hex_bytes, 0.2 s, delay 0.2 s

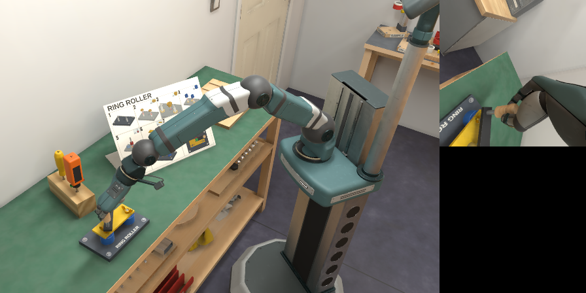R -275 955 870, -34 90 26, -54 4 -84, 8, tips 16 30 124, 17 61 126, 7 45 63. Base. Camera 1133, 4 62 79, 100 -7 0

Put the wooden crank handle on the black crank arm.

80F80183F800800800FFF800800800800800800800800800800800800
